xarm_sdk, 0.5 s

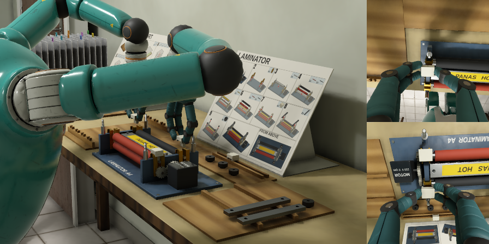R 443 -119 913, 0 2 -100, 0 100 2, 22, tips 0 -20 145, 12 19 146, -12 19 146. L 448 150 911, 1 4 -100, -1 -100 -4, 21, tips 0 20 145, 12 -19 146, -12 -19 146. Base. Camera -274 -1378 1308, 48 84 -24, 87 -50 0
right.set_servo_cartesian([443.5, -118.7, 912.9, 178.6, 0.1, 179.8])
right.set_gripper_position(148)
right.move_thumb(0.0, -19.6, 145.3)
right.move_index(11.5, 19.3, 146.4)
right.move_middle(-11.5, 19.4, 146.2)
left.set_servo_cartesian([448.0, 150.0, 911.4, -178.0, -0.4, -0.6])
left.set_gripper_position(145)
left.move_thumb(0.0, 19.5, 144.8)
left.move_index(11.5, -19.1, 146.2)
left.move_middle(-11.5, -19.1, 145.9)
base.move(0.0, 0.0, 0.0)

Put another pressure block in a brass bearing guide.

right.set_servo_cartesian([443.5, -118.7, 913.0, 178.6, 0.1, 179.8])
right.set_gripper_position(47)
right.move_thumb(0.0, -12.5, 143.2)
right.move_index(11.5, 13.3, 144.9)
right.move_middle(-11.5, 14.0, 144.5)
left.set_servo_cartesian([449.1, 148.1, 904.9, -178.3, 0.4, -1.4])
left.set_gripper_position(40)
left.move_thumb(0.0, 9.7, 141.6)
left.move_index(11.5, -12.1, 143.2)
left.move_middle(-11.5, -12.1, 144.0)
base.move(0.2, 0.2, 0.0)
